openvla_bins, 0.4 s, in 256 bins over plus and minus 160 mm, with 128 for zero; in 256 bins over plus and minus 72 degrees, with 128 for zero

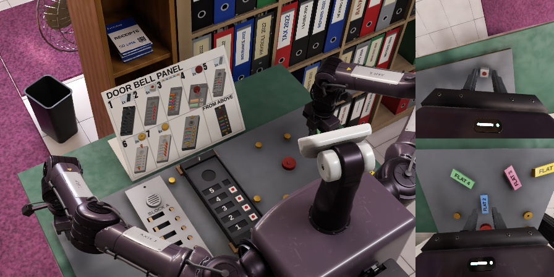R 342 -1 1771, 0 64 77, 58 63 -52, 33. L -393 263 1615, 0 64 77, -20 -75 63, 33. Base. Camera 1441, 0 -64 -77

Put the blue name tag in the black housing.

128 128 128 128 128 128 76 128 128 128 128 128 128 0 128 128 128
